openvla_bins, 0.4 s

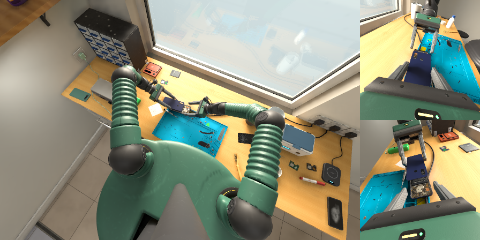R 57 -77 972, -76 -4 65, 35 -87 35, 82. L -62 -124 969, 78 48 40, -35 87 -35, 72. Camera 921, 0 -36 -93

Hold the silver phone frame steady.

126 130 134 128 128 128 190 156 142 136 128 128 128 149
